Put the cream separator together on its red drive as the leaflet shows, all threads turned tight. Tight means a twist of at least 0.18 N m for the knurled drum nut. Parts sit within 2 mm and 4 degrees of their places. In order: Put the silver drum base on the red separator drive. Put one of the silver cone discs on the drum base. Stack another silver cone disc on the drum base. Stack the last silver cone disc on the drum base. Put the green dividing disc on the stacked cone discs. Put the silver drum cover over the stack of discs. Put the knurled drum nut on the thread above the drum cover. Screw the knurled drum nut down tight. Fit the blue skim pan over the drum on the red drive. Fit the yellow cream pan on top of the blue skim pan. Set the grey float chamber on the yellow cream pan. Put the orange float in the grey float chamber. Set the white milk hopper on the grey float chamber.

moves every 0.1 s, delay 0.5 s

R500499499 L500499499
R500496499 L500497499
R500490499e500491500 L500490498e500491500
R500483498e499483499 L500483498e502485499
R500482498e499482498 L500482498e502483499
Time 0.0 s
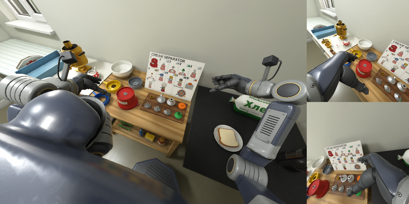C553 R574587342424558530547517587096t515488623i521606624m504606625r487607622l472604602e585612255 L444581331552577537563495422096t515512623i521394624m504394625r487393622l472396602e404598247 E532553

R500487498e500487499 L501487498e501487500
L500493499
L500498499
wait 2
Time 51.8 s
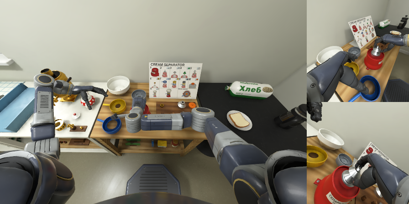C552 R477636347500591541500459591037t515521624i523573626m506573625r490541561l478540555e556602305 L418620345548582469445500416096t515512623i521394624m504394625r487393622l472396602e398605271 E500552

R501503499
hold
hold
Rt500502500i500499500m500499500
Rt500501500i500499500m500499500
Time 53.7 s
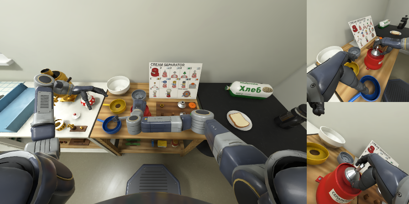C552 R477640347500591541500459591050t515514625i524580626m506579626r490541564l478540558e556603303 L418620345548582469445500416096t515512623i521394624m504394625r487393622l472396602e398605271 E500552

R542483501499500500500l501499501e539497497
R553503501e551504486
R558518501499500500500e557506477
R558522501499500500500e556503472
R558523501e554499469
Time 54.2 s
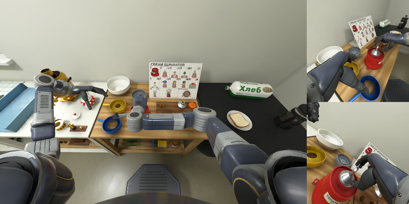C552 R480632347500591541500459591051t515514625i524580626m506579626r490540566l478540559e558601305 L419620345548582469445500416096t515512623i521394624m504394625r487393622l472396602e398605271 E500552

R558522502499501500500e552494467
R559522502e548489465
R559522502498500500500e544485464
R559522502e539482465
R559522502e533481466
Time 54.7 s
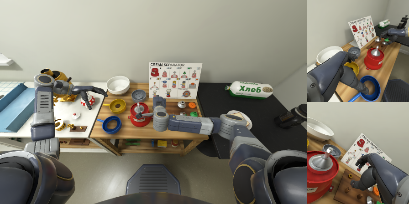C552 R511638348500592539499461592051t515514625i524580626m506579626r490540566l479539560e590602293 L418620345548582469445500416096t515512623i521394624m504394625r487393622l472396602e398605271 E500552

R556522501499501501500e526483468
R551522501
R538521501499500500500
R519520500
R506515499
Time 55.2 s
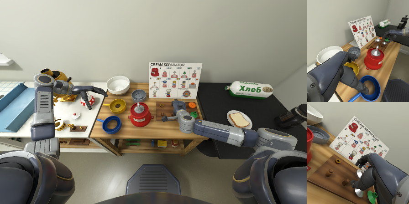C552 R543650350500593537500463593051t515514625i524580626m506579626r490540566l479539560e613594274 L418620345548582469445500416096t515512623i521394624m504394625r487393622l472396602e398605271 E500552

R501507499
hold
hold
R500506500
R500513500
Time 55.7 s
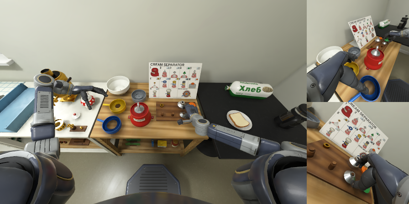C552 R559661351499593536500464593051t515514625i524580626m506579626r490540566l479539560e618593263 L418620345548582469445500416096t515512623i521394624m504394625r487393622l472396602e397605271 E500552

R500515499e494509501
R500513499500501499500e495507502
R499507499
R500502499
hold
